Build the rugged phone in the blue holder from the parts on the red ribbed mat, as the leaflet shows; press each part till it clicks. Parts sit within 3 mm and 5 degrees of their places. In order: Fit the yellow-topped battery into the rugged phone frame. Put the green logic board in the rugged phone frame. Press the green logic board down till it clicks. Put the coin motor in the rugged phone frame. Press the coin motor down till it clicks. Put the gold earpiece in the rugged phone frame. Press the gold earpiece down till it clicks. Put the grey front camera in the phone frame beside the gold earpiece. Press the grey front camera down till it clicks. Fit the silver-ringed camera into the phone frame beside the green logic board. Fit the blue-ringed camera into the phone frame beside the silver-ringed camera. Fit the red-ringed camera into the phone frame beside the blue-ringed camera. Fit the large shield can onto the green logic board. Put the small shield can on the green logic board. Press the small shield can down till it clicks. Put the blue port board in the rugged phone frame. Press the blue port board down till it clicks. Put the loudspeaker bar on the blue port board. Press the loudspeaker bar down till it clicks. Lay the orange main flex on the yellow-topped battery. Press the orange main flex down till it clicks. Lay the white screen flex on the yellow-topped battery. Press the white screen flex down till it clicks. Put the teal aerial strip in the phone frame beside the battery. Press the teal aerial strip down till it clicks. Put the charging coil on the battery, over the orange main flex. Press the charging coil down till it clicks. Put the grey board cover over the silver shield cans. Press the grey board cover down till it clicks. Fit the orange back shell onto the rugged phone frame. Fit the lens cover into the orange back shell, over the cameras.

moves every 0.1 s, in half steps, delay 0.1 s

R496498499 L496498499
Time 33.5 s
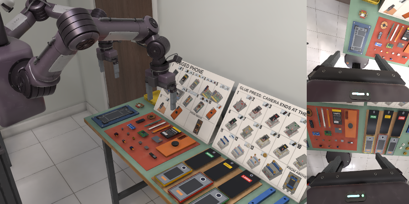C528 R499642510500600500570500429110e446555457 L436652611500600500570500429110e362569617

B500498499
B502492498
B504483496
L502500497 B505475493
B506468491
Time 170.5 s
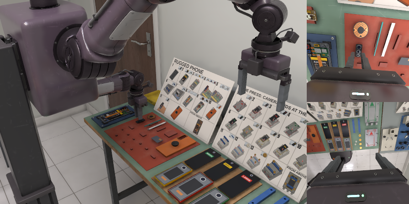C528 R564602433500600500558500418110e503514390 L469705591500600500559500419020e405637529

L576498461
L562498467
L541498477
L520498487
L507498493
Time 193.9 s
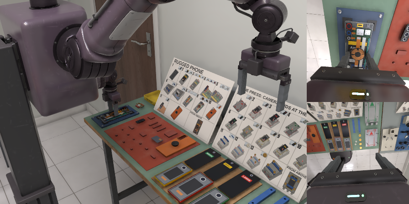C528 R564602433500600500558500418110e503514390 L435706608500600500558500419050e397638527

L498500499500500500460
L498500499500500500469
hold
hold
hold
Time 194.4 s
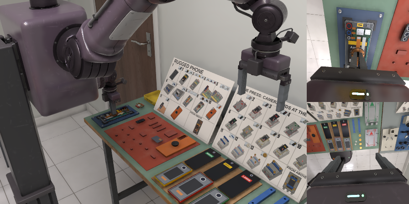C528 R564602433500600500558500418110e503514390 L435706608500600500559500419000e397638527

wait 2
L498504499
L498510499
L498512499
L497512498
L496518495
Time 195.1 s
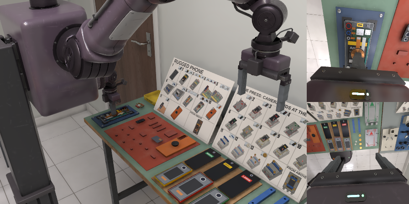C528 R564602432500600500558500418110e503514390 L435707608500600501558500419000e396638527

L494522494
hold
hold
L497508498
L498494499
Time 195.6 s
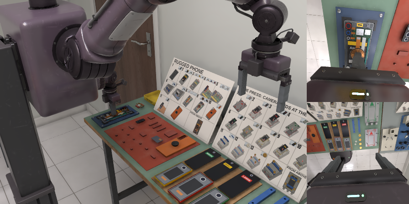C528 R564602432500600500558500418110e504514390 L435707608500600502558501419000e396638527

L503486495
L513482484500500500540
L533488460500500500540
L554494439500500500540
L565498430500500500540
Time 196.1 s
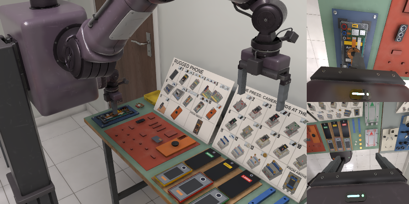C528 R564602433500600500558500418110e503514390 L439705604500600500559500419000e396638525

L567500429500500500540
L569500428498500499540
L568500425498500499539
L568498425
L567498427
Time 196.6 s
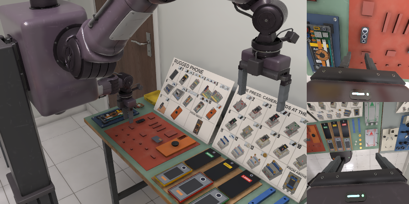C528 R564602433500600500558500418110e503514390 L458705584500600500559500419049e395639520

L569500428
L569500428
L569500428
L566500428
L561498435
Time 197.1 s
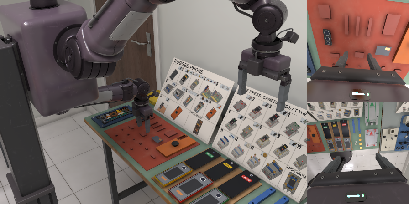C528 R564602432500600500558500418110e503514390 L478705564500600500558500419060e399638520

L553498441
L536498459
L520498477
L507498490
hold
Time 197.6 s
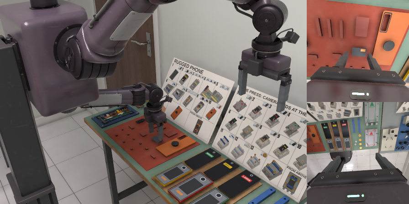C528 R564602432500600500558500418110e503514390 L491705550500600500559500419060e406638521

L497500501500502500500
hold
hold
hold
L497508501
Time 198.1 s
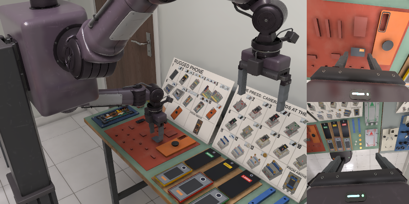C528 R564602432500600500558500418110e503514390 L492705550500600500558500418060e406638521

L497518501
L500518500
L500514500
L497510501
L496508499
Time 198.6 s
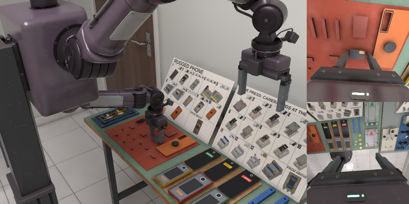C528 R564602432500600500558500418110e503514390 L492709550500600500558500418060e407637521

hold
L497500501
L497498501498500499485
hold
hold
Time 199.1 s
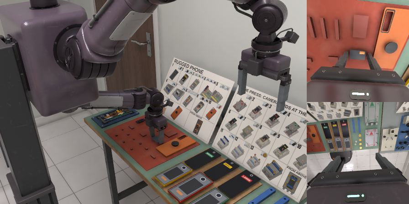C528 R564602432500600500558500418110e503514390 L492710550500600499558499418060e407638521

hold
hold
hold
L499498502
L499490502501500498494
L496480502
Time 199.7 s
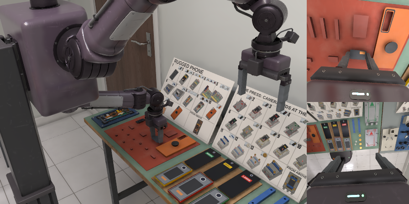C528 R564602432500600500558500418110e503514390 L492710550500600499558499418049e407637521

L487474513
L479470529
L463478553
L449492574
L445498584
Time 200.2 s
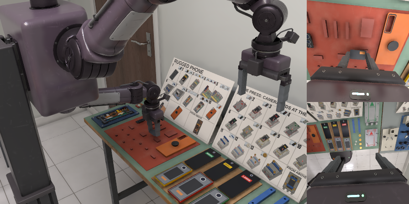C528 R564602432500600500558500418110e503514390 L489704554501600500558499418049e404638521

L445498584
L443500584
L443500584
L445500584
L445500584502498501500
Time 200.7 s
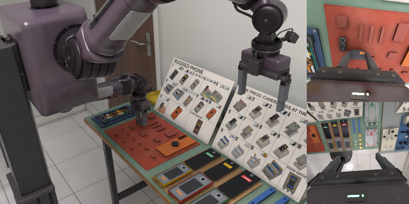C528 R564602432500600500558500418110e503514390 L472703580501600500558499418049e401638523

L445498584
L445498584
L447502582500500500500
L447504578
L454504568
